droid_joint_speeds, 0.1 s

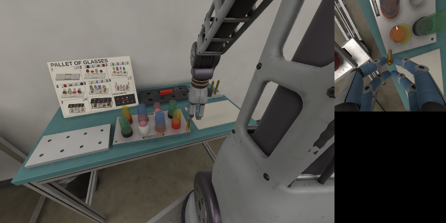R joints 29 -1 134 0 47 5, 589 -161 110, 0 0 -100, 83 -55 0, 12, tips 19 -14 145, 18 14 145, -18 7 147, -18 -7 146. Torso joints 369. Base. Camera 300 146 467, 66 -39 -64, -51 -86 0

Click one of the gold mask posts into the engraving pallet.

[0.00, -0.05, -0.05, 0.00, 0.10, 0.00, 0.82, 0.000, -0.052, 0.018, 0.000, 0.052, 0.019, 0.000, 0.051, 0.008, 0.000, -0.051, 0.008, 0.000, 0.000, 0.000, 0.00]
